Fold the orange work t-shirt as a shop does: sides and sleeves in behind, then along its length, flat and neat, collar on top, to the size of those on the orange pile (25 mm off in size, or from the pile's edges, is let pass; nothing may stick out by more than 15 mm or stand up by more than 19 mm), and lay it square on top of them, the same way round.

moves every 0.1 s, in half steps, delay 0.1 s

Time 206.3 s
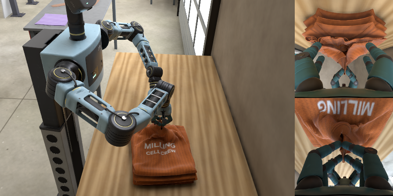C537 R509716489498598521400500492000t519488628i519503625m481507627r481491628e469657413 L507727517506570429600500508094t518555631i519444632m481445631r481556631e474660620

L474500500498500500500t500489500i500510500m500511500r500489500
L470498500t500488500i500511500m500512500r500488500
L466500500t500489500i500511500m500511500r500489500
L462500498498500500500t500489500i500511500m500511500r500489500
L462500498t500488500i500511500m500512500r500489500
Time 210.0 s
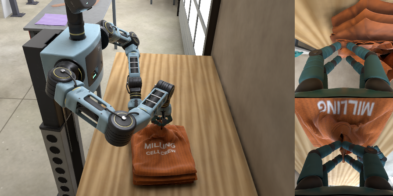C537 R509716489498598521400500492000t519488628i519503625m481507627r481491628e469657413 L481736503506565424600500508010t518513631i519487631m481487631r481513631e468674616

L496506500
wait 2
L496504498500500500500
Lt501499500i500500499
hold
Lt502499500
hold
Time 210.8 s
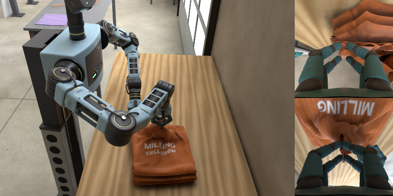C537 R509716489498598521400500492000t519488628i519503625m481507627r481491628e469657413 L481736503507564424600499508010t518513631i519487631m481487631r481513631e467674616

hold
L496504500
Li500500501
L496502500
L494502500
L490502500
L488504498
L486504498
L486502498
L486502498
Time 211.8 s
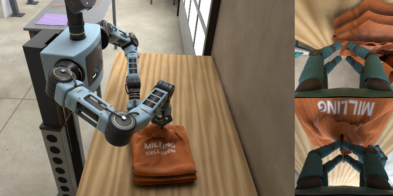C537 R510716489498598521400500492000t519488628i519503625m481507627r481491628e469657413 L480736503507564424600499508011t519515632i519487631m481487631r481513631e467675616

L486502498
L486504498
L486502498t500497499
L486502500
L486502500t500496499
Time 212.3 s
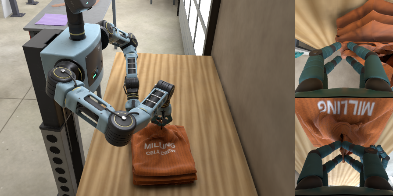C537 R509716489498598521400500492000t519488628i519503625m481507627r481491628e469657413 L478736503507564424600499508011t519514631i519487631m481487631r481513631e465675616

L488502498
L490502498
hold
Li500500499
hold
Lt501498499
hold
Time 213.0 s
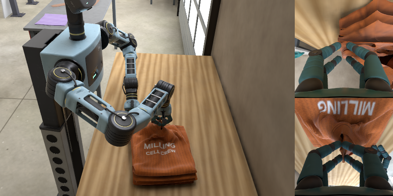C537 R509716489498598521400500492000t519488628i519503625m481507627r481491628e469657413 L477736503506564424600499508010t519512631i519486631m481487631r481513631e465676617

Li500501500
Lt500499499
hold
Lt500499500
L494502500
L492502500
hold
L492502498
L492502498
L490502498
